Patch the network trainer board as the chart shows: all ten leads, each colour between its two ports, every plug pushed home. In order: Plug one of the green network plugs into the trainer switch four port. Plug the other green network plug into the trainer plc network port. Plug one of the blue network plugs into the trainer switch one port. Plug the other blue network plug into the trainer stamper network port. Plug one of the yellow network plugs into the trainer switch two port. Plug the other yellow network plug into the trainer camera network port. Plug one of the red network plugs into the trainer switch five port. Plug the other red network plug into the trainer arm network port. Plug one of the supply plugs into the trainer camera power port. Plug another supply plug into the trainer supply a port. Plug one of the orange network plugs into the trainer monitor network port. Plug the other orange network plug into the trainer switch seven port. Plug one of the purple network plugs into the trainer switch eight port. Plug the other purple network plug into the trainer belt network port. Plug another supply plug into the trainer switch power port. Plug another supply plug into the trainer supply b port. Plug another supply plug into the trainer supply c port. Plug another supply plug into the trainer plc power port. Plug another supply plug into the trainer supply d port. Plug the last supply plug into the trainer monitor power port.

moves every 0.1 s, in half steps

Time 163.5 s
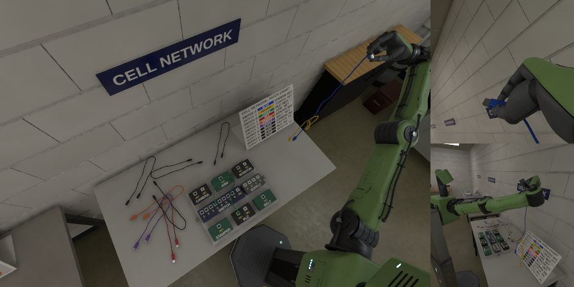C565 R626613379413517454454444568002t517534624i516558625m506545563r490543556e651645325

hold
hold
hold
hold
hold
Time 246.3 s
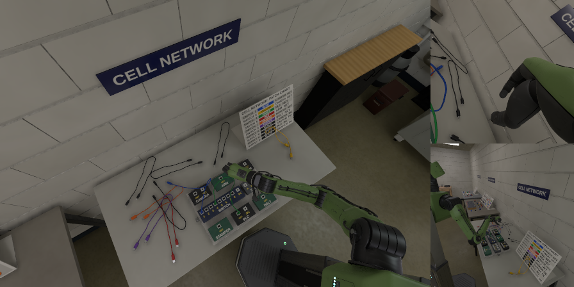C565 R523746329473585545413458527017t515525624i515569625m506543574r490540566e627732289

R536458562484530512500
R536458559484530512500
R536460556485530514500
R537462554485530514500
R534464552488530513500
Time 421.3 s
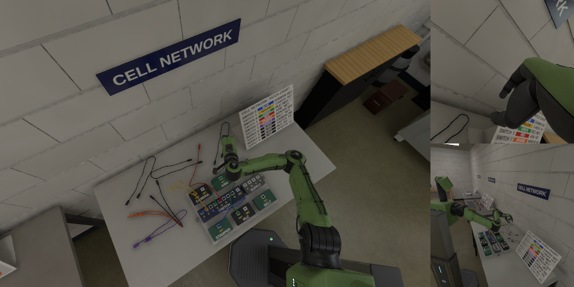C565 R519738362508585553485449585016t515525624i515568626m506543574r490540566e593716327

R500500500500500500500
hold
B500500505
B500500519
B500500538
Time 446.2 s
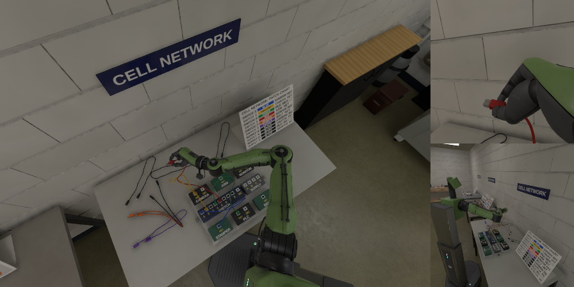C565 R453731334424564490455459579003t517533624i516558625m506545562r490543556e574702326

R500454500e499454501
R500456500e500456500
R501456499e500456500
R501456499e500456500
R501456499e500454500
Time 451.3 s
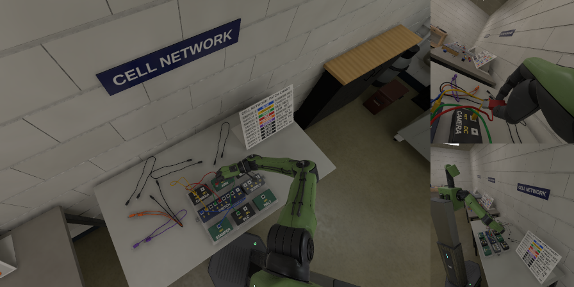C565 R509772321441579481423438482002t515534624i522558626m506545562r490543556e596699308

R514532531538504493500i499485494
R507530521537502492500t504513496
R501528516535500490500
R501526513535498490500i501486495
R500522511535498490500
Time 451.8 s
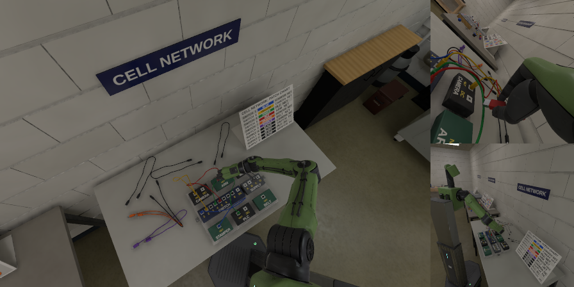C565 R511780328447584510419454463003t517533624i516558626m506545562r490543556e597698308

R500520508534498489500
R501518507534496489500
R503516506535496488500
R503516503534496486500
R503514503534494486500
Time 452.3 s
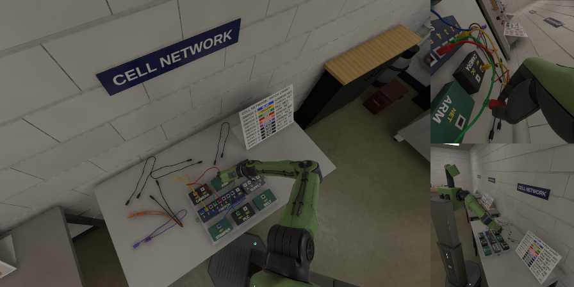C565 R512785331456582536417478449003t517533624i516558626m506545562r490543556e598697307

R504514504533492488500
R507516504533494488500
R510520504533494488500
R511522503531496489500
R508526500524498496500
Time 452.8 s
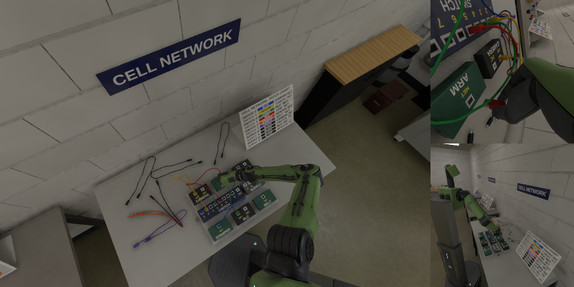C565 R515790333462573557419503442003t517533624i516558626m506545562r490543556e600700305

R506528497514502503500
R504526496506502506500t500515495i503485494
R501520496503502506500
R500510497
hold
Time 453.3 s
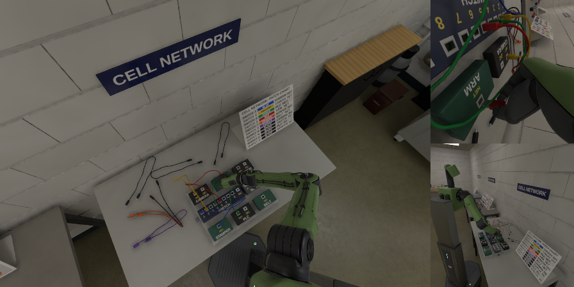C565 R515795332460568561418503443003t516533624i517558625m506545562r490543556e600708298

hold
R499500499
hold
hold
R500500500
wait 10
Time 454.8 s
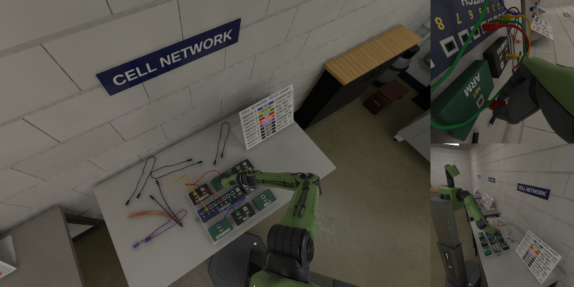C565 R515795332460568561418503443003t515533624i517558625m506545562r490543556e600708297

R499506501494506506500
R499510501487510510500
R497508500490508510500
R499508499
R501508499
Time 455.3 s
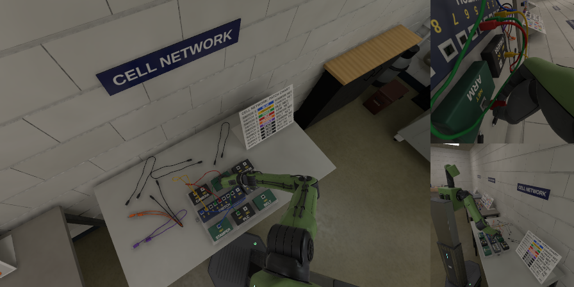C565 R515797332459570559415495447003t515533624i517558625m506545562r490543556e600711295

R503506500501502501500
hold
R500502500t502516495i502483494
Rt502519493i503480492
Rt503522492i504477491
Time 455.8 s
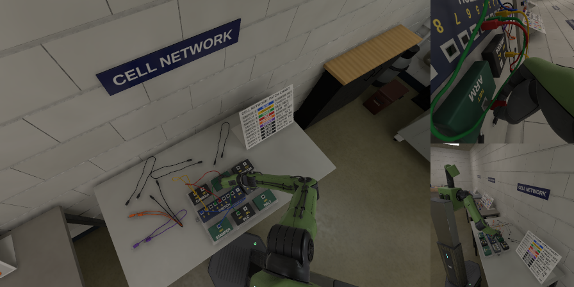C565 R515798332459570559415494448002t514534624i518558626m506545562r490543556e599712294

Rt503525490i503475488
Rt504527488i504472486
Rt505530486i506469484
Rt505530487
hold
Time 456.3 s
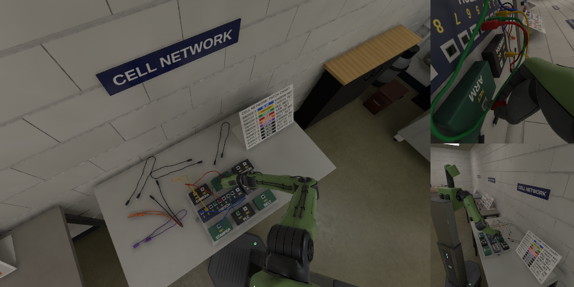C565 R515798332459570559415495448002t514534624i517558626m506545562r490543556e599712294

hold
R504500501499500501500
R507500504493502504500
R508502503
R507502501
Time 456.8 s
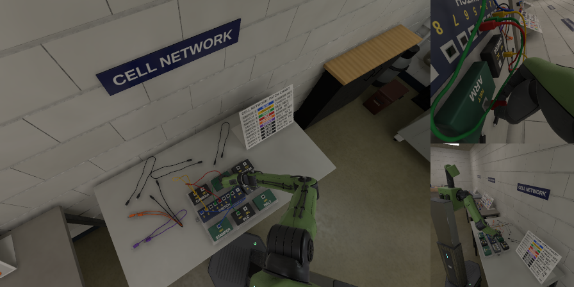C565 R515798332458571557415491448002t514535624i516558626m506545562r490543556e599712295

R507502501500500500500
hold
hold
hold
R506508500t505532485i506467483
R504512499501504499500t505534484i506466481
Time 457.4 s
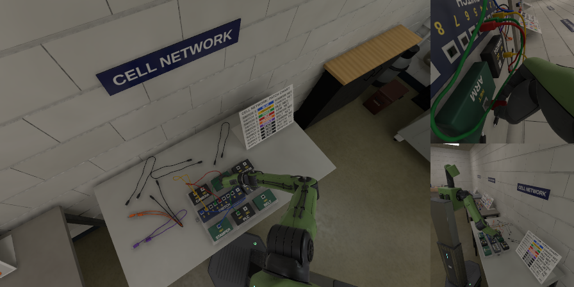C565 R516798332457571557415490448002t514535624i516558626m506545562r490543556e599712294

R506514500501504499500i507465481
R510516504
R510516507503502500500
R511516509
R514518509501504499500
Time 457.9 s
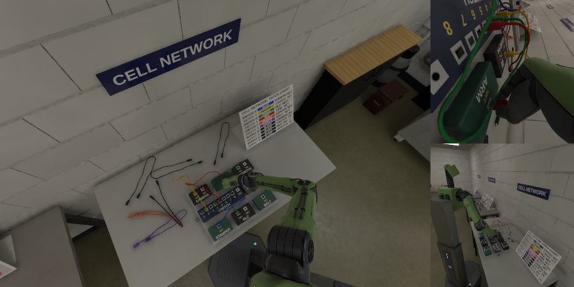C565 R516800332457569558415490449000t511537623i515560626m506545562r490543556e599715292

R514518509
R511518509500504497500
R511518509
hold
hold
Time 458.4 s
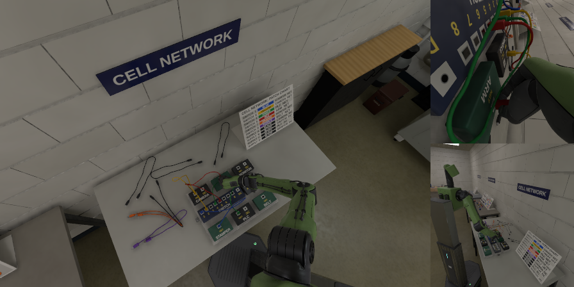C565 R516801332457568559414489450000t508539622i515561627m506545563r490543556e598716291

hold
R514512509
R517512509
hold
hold
R517512509
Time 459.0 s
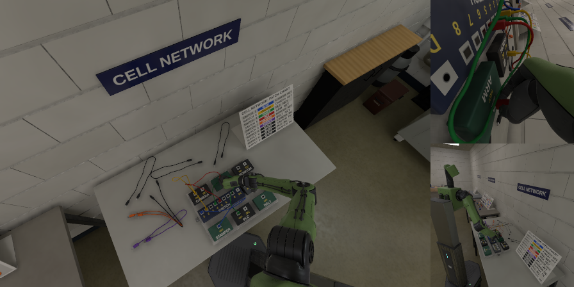C565 R516802332457568559414489450000t507540622i515562627m506545563r490543556e598716291

R521512510
hold
Rt511527487i508459479
R518512507
hold
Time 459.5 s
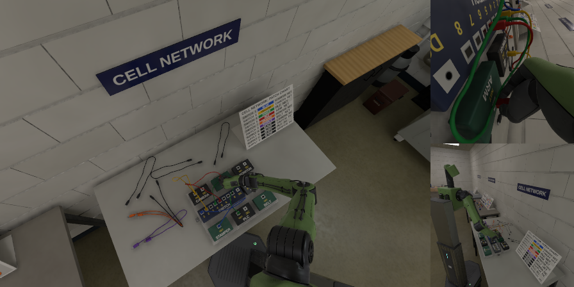C565 R517802332457569558414489450000t508542621i515564627m506545563r490543556e598716291

R517512509
hold
R518514510
R521512510
R521510510
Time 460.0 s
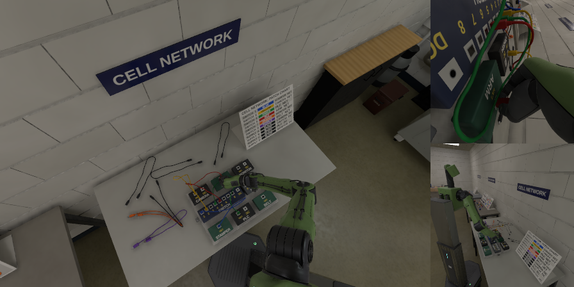C565 R518802332457569558414489450000t509543621i515565627m506545563r490543556e598716291

R517510509
R517510509
hold
hold
R508506506t509524488i508457480
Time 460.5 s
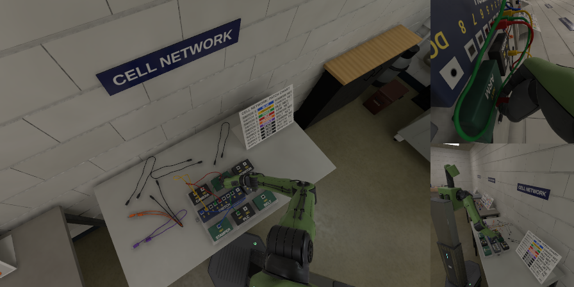C565 R518802332457569558414489450000t510543621i515566627m506545563r490543556e598716291

R499500501501502496500t509523489
R496498501t508519491i507463484m500500502r500499501
R499498501t506505498i503479493m500500504r500499505
R501500501t505492502i501496498m500500507r500496507
Rt504490502i500501499m500499509r500497507
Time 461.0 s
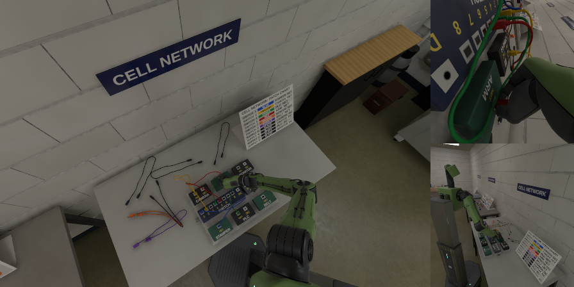C565 R517802332458569559414490450003t514536623i515563626m507544568r490540561e599716291

Rt504490502i500502499r500499506
Rt501494501i500500499m500499504
Rt500498500
Ri500498499
Ri500497499
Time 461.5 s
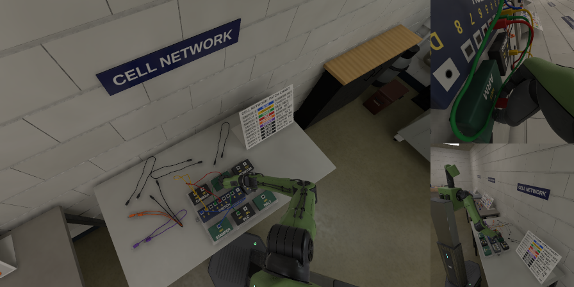C565 R517802332459569559414491450011t515529624i515566625m507543574r490540566e599716291

Ri500497499
hold
Ri500497499
hold
R497496500500504494500i500496499
R492490500499508487500
R489484500500510483500t500501500
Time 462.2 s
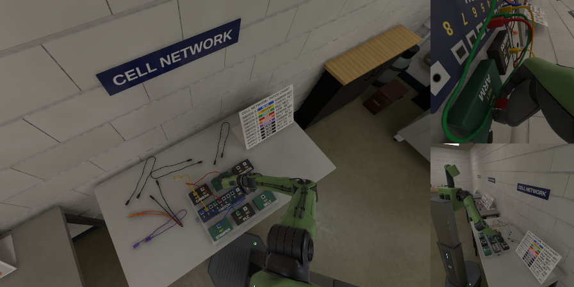C565 R516801332465572560412496453010t515529624i515564625m507543574r490540566e599714292

R490482498500510483500
R496486499500508489500
Ri500501501
R500498497
R500498497500500500500t500502500
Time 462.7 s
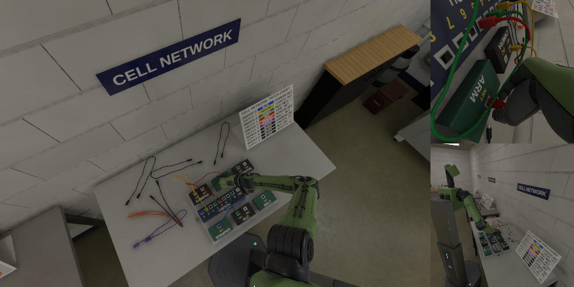C565 R516798332473574561410503457009t515530624i515564625m507543574r490540566e600711295

R500498500t500505500i500495500
Rt500505500
Rt500505500i501495500
Rt500501500i500498500
Rt500508497i501491497r500500499
Rt501515495i502484495m500500497r500500497
Rt502519494i504480493
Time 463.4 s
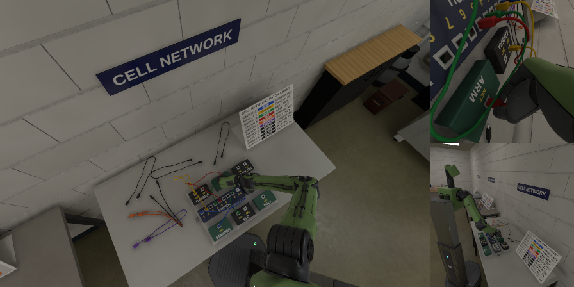C565 R516798332473574561410503457002t515535624i515560626m507543573r490540565e600711295

Rt502518494m500500497r500500497
Ri503481493m500500497r500500497
Rm500500497
Rm500500497r500500497
hold
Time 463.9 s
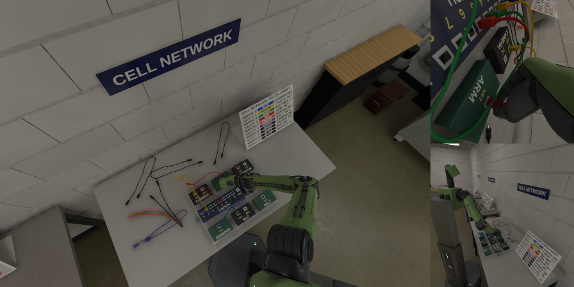C565 R515798332473574561410503457001t515535624i516560626m507543568r490540560e600711295

Rm500500497r500501497
Rt502520492i504478491m500500497
R504506501t504531486i506469484
R510510504t504534483i505465481m500501498r500501499
R514514506
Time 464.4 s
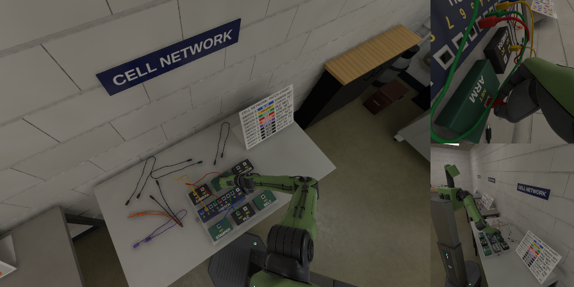C565 R516799332472574561410502457000t514536624i516560626m507544564r490541557e600712295

R513514507r500501499
R514514509m500501499r500501499
R514516509500502497500
hold
hold
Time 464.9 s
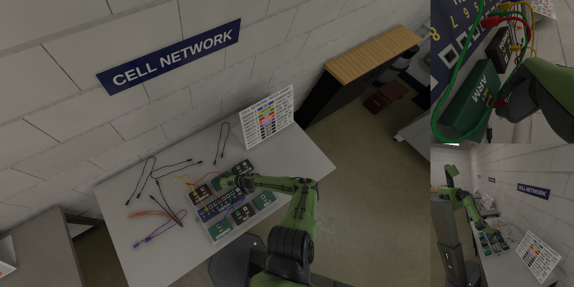C565 R516799332471574562410501457000t512538623i515561626m507545563r490543556e599713294

R514512509
R513512507
hold
R513512507500502497500
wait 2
R507506504
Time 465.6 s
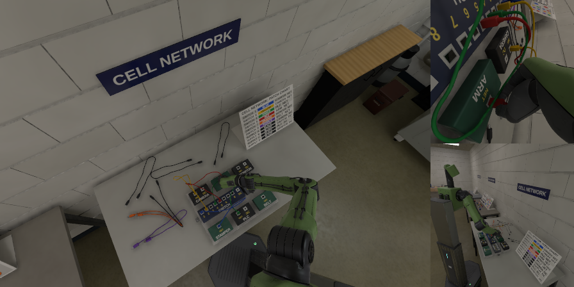C565 R516799332471574561410501457000t512538623i515561626m507545563r490543556e599713294

R500498500
R499496499
hold
R501500499
R503504500
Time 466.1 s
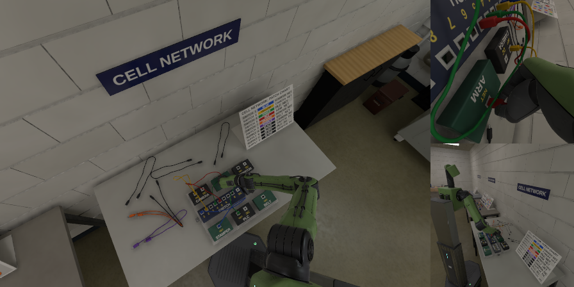C565 R516799332473574561410502457001t513537624i515560626m507545563r490543556e600712295

hold
R503500500
R500500500t505525489i506471487m500500502r500500502
Rt503508497i502488496m500499503r500499505
R501500499500500500500t502495500i500502499m499499509r500497509
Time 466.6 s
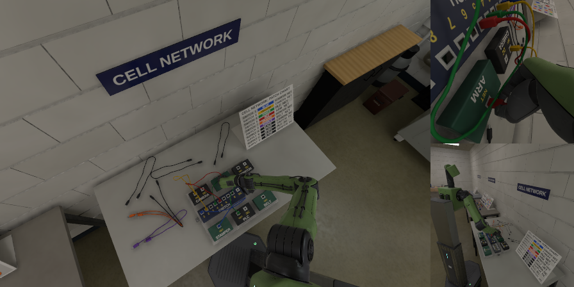C565 R516799332473574561410502457002t514536624i515560626m507545564r490542558e600712295

Rt502493501i500504500m499499505
Rt502493501i500504500r500499505
R500500500t500496501i499503500m500500502
Rt500499500i500501500
Rm500500502
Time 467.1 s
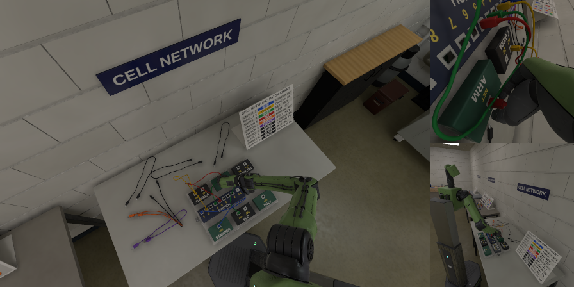C565 R516799332473574561410502457011t515529625i515565626m506544571r490540566e600712295

Ri500499500m500500502
Rm500500502
Rm500500502
hold
R500498500
R503488494497500497500
R504476487493498496500
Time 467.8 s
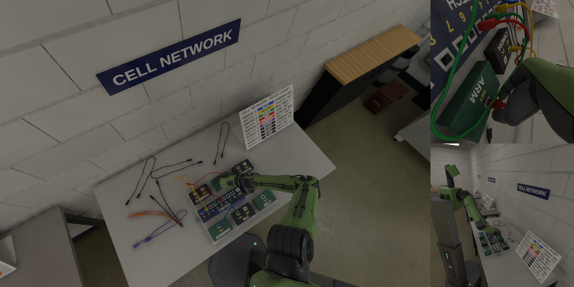C565 R516797331474576560410503457010t515529625i515564626m506544574r490540566e600710296

R502470484483498503500
R495470483474500511500
R492472486469502514500
R490476487467502515500t500497500i500503500
R492478489467502515500
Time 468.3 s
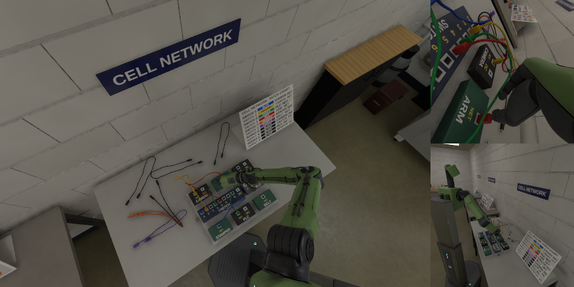C565 R514790326465585539410482459012t515528625i515565625m506544574r490540566e601702303

R493476490466502514500
R494476489467502512500
R494476489467502512500
R499474490466502511500
R500472492465500510500
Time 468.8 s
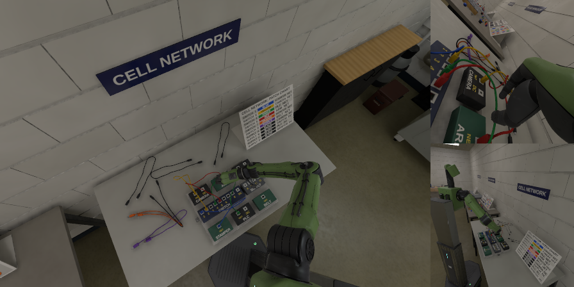C565 R513784323456589511413461470014t515526625i515567626m506544574r490540566e599698306

R500472492465500507500
R501472493466500505500
R504468499465498504500
R506468506463500502500
R508470531466506500500
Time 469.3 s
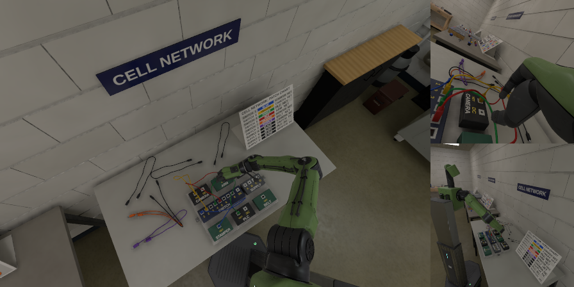C565 R513775322453586481415450486014t515526625i516567626m506544574r490540566e597694310

R509470558468512495500
R510468579470516493500
R512466589472520491500
R516462591475522491500
R519458588475522491500
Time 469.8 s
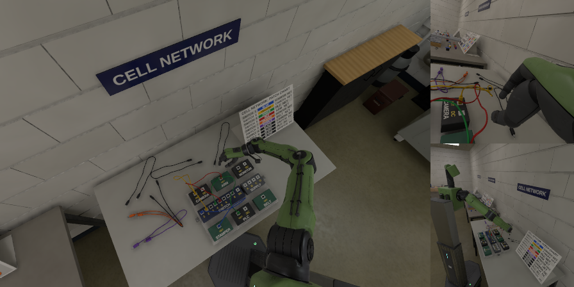C565 R517766344454582466411456513014t515526625i516567626m506544574r490540566e590690315

R519456585475524491500
R522454582476526493500
R522454574477524494500
R519458562480520494500
R511474537489514497500
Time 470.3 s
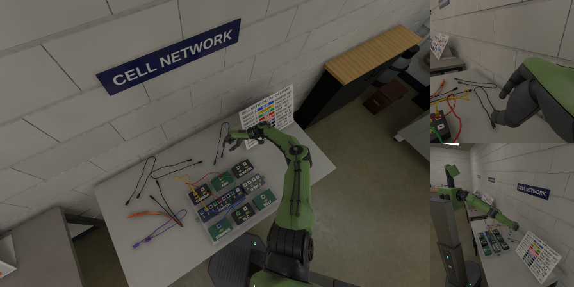C565 R523754363452577459414468540014t515526625i516567626m506544574r490540566e585686319

hold
hold
R499500499501500499500
hold
hold
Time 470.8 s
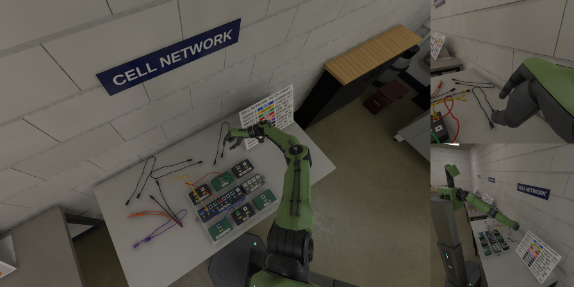C565 R523753364452577459414468541014t515526625i516567626m506544574r490540566e585686320

B500500508
B500500525
R497500497500500500500 B500500543
B500500555
R493500498 B500500561
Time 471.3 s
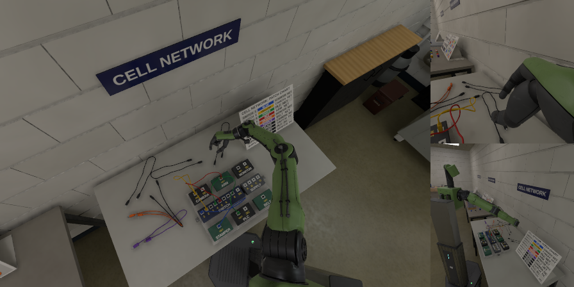C565 R501753357458577452410468529014t515526625i516567626m506544574r490540566e571686322

B500500560
B500500553
B500500538
R504498500 B500500520
B504500510
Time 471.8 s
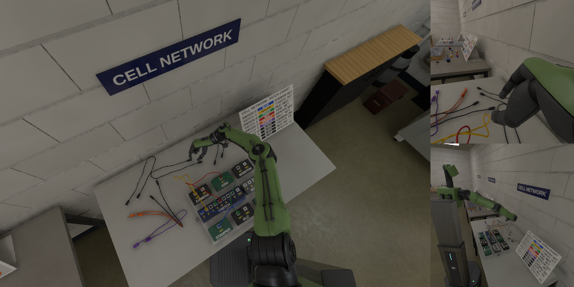C565 R478753347465577447406468515014t515526625i516567626m506544574r490540566e551686322

R506500503 B515500516
R498500501 B530501531
R485502497 B543502547
B552503558
B557503564
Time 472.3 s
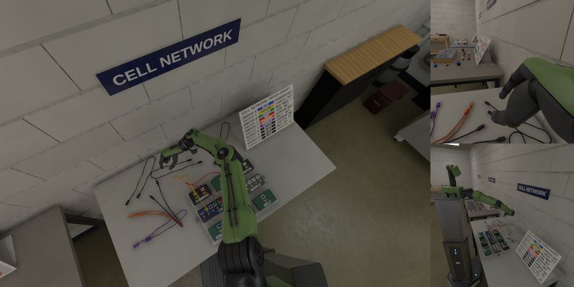C565 R435754331474577442405468500014t515526625i516567626m506544574r490540566e516686318

R498498494 B559503565
R507496496 B556503562
B549503555
B539502543
B527501527
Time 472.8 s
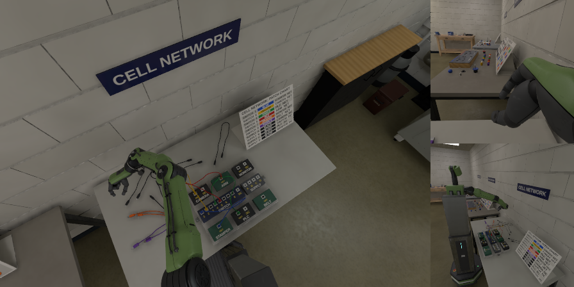C565 R384754299487577438407469481014t515526625i516567626m506544574r490540566e464686303

R509498505 B512501511
R515496508
R515496508
hold
hold
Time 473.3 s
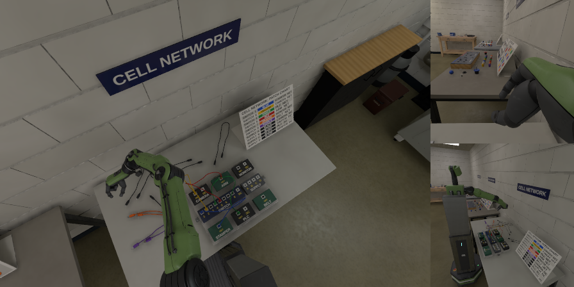C565 R384753299486577438407468480014t515526625i516567626m506544574r490540566e459686301

hold
hold
hold
hold
hold
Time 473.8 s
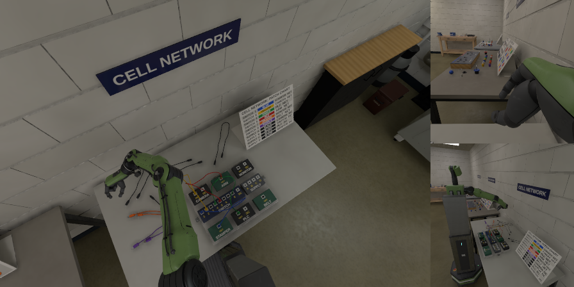C565 R383753299487577438407468480014t515526625i516567626m506544574r490540566e459686301

B500500500
R498506498
R500516498e500516500
R502526500e500528500
R500538502e500538500
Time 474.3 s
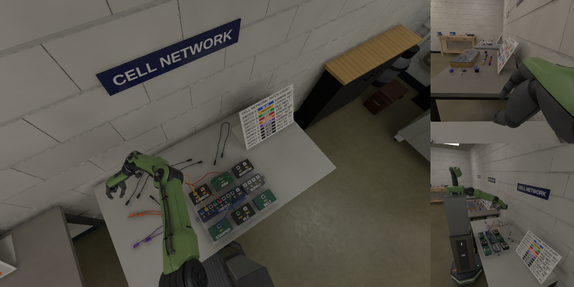C565 R383758298487577438407468480014t515526625i516567626m506544574r490540566e459689301

R498548500e502546500
R498556500e504550500
R498554500e504548500
R498546500e500544500
R498544500e500544500
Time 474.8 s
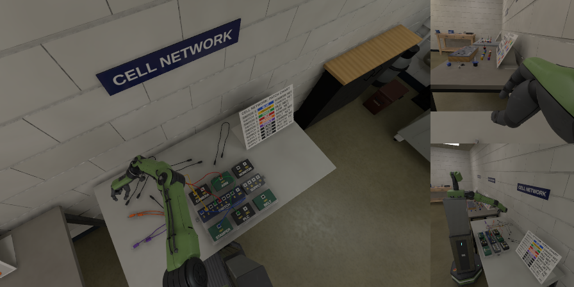C565 R383771298486577438407468481014t515526625i516567626m506544574r490540566e459702301

R498546502e500544500
R498544502e500544500
R498546500e500544500
R498548500e500544500
R500548500e502544500
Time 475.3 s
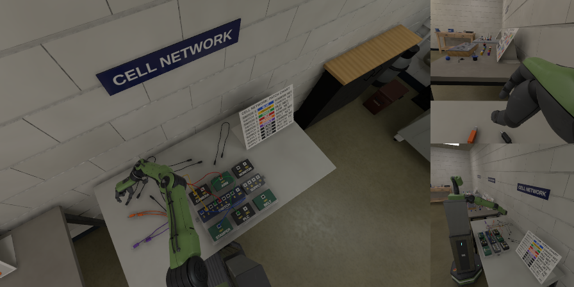C565 R383784298486578438407468481014t515526625i516567626m506544574r490540566e459715301

R500546500e500544500
R498544500e500544500
R498544502e500544500
R498540502e498542500
R498530500e496536500
